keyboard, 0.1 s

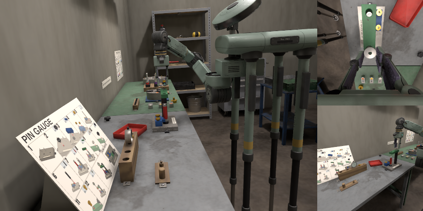R 9 209 1353, 0 100 0, -100 0 -2, 33. Base. Camera 446, -2 25 97, 100 7 0

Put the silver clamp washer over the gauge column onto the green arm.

> d1 f5 x11
